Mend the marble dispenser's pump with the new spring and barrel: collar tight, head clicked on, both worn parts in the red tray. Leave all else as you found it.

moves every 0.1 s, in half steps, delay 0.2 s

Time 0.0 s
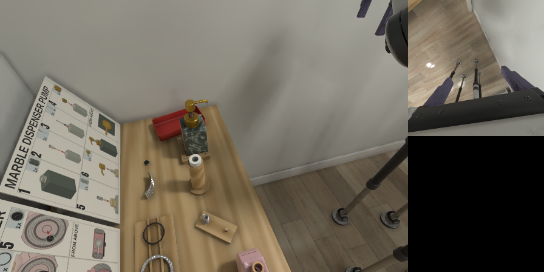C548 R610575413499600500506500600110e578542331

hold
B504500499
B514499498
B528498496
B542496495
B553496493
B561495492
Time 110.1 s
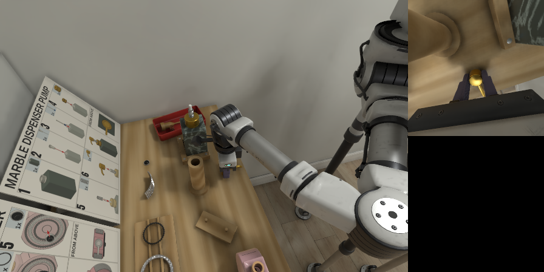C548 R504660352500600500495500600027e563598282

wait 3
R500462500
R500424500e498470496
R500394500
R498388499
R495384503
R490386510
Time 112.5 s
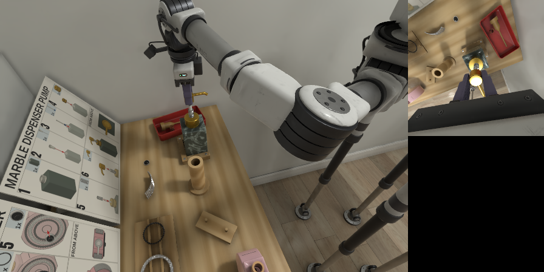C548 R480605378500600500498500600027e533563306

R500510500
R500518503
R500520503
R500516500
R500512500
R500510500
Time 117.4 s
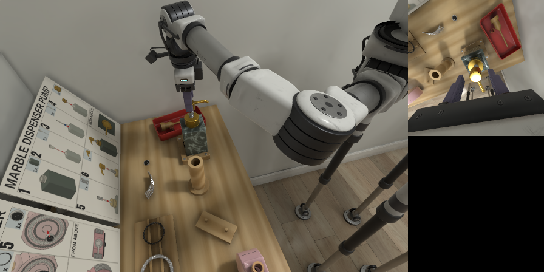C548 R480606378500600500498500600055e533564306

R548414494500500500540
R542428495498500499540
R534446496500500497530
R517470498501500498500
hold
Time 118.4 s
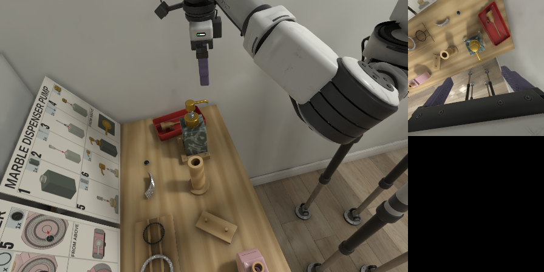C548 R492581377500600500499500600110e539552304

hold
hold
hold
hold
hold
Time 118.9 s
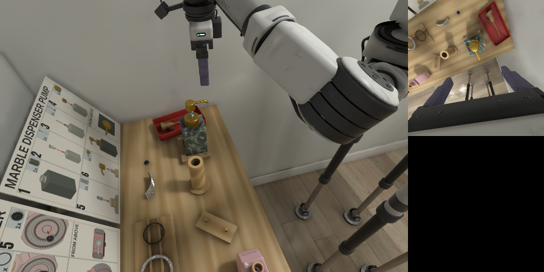C548 R492581377500600500499500600110e539552304

done
